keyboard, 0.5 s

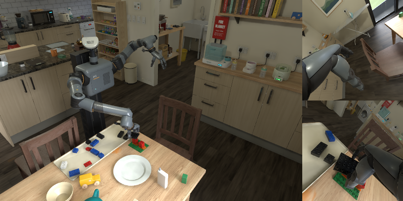R -134 1020 1174, -2 100 1, 46 0 89, 35, tips 17 12 111, 27 81 113, 6 45 64, -14 43 57. L 60 673 1667, 1 100 0, -91 1 42, 96, tips 17 13 122, 29 -106 123, 6 -107 125, -18 -107 121. Base. Camera 1106, 0 52 85, 100 0 0

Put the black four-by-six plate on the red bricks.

R> d38 f13 s27 e17 x16
